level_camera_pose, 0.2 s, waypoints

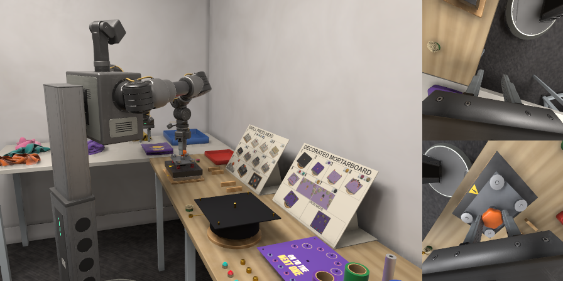R -151 468 1698, 0 100 0, 28 0 96, 42. L -390 445 1856, 0 100 0, -89 0 -46, 40. Base. Camera 611, 0 23 97, 100 -1 0
R462617674500600500528500596042 L403611714500600500411500454040 B500500500

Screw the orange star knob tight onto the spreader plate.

R462617674500600500574500567033
